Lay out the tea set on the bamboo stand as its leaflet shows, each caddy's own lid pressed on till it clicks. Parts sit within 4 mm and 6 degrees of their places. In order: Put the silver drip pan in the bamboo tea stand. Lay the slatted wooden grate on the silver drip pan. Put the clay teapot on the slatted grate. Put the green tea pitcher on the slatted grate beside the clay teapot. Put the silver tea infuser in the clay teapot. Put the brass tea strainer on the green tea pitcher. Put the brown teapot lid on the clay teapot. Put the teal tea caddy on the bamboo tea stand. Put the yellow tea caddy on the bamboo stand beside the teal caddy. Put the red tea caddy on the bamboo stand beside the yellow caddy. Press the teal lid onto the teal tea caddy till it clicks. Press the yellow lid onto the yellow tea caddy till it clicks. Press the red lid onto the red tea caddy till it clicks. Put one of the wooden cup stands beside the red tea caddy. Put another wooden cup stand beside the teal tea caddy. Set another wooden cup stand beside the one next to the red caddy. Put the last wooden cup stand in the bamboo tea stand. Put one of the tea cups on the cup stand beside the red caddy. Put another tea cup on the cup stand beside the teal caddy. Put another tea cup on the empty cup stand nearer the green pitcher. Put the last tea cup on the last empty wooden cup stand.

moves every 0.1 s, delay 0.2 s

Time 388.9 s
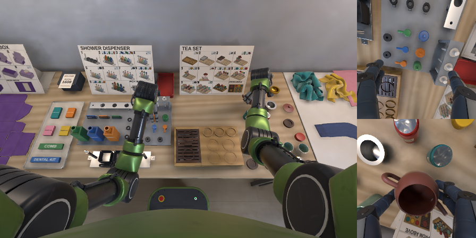C562 R607697389500600501417501444070t500456645i512543647m488543647e570637296 L466682362500600500490500599126t500575645i512426646m488426646e449652263 E500562

R440480464 L488498508
R437489463
R436495462
R436498462499499501500
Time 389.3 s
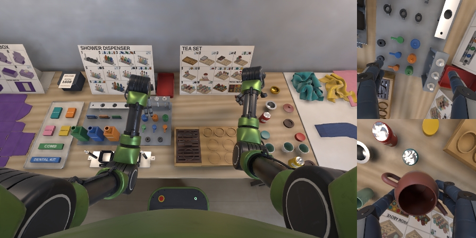C562 R590688379501600501418501443070t500456645i512543647m488543647e563644285 L460681368500600500486500599126t500575645i512426646m488426646e449651269 E500562

R436499462
R436500463
R436500463500499500500
R436500463
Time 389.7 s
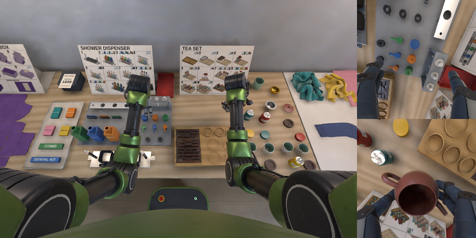C562 R570687367500600500418501442070t500456645i512543647m488543647e556650273 L459681368500600500486500599126t500575645i512426646m488426646e449651269 E500562

R437500462
R437500462
R437500463499499501500
R437501463
